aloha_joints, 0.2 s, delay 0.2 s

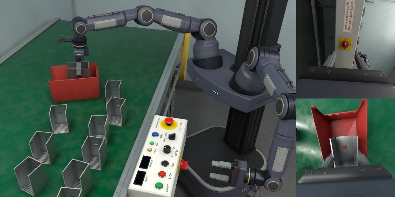R joints 9 68 -4 20 -17 81 11, 704 -361 885, 12 -4 -99, -37 -93 0, 68. L joints 57 74 -7 78 76 89 102, 445 374 702, 71 -70 0, 1 1 100, 60. Torso joints 464. Camera 1139 992 1659, -43 -70 -57, -85 52 1
[1.001, 1.293, -0.117, 1.358, 1.326, 1.553, 1.789, 0.55, 0.163, 1.181, -0.076, 0.355, -0.293, 1.412, 0.195, 0.62, 0.464]

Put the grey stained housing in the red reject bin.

[1.001, 1.293, -0.117, 1.358, 1.326, 1.554, 1.788, 0.55, 0.197, 1.282, -0.078, 0.334, -0.289, 1.345, 0.191, 0.53, 0.464]
